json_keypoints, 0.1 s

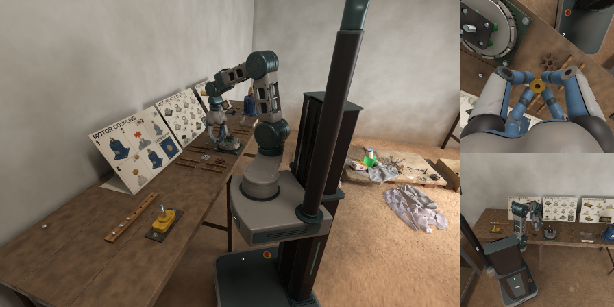R 177 -402 124, 0 1 -100, 66 75 1, 25, tips 0 -22 156, 23 0 156, 0 22 157, -22 0 156. Base. Camera 288 644 617, -15 -86 -49, -98 18 -1
{"arm": {"points": [176.1, -403.0, 243.8, 161.5, -419.3, 123.7, 191.6, -385.3, 124.0], "thumb": [0.0, -22.0, 156.4], "index": [22.7, 0.0, 156.4], "middle": [0.0, 22.4, 156.8], "ring": [-21.9, 0.0, 156.0]}, "base": [0.0, 0.0, 0.000]}

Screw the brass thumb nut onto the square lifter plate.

{"arm": {"points": [144.5, -446.9, 246.0, 134.3, -458.9, 126.1, 154.1, -435.9, 126.0], "thumb": [0.0, -9.8, 150.8], "index": [4.0, 0.0, 146.8], "middle": [0.0, 2.6, 146.3], "ring": [-4.4, 0.0, 147.5]}, "base": [0.1, 0.0, 0.000]}
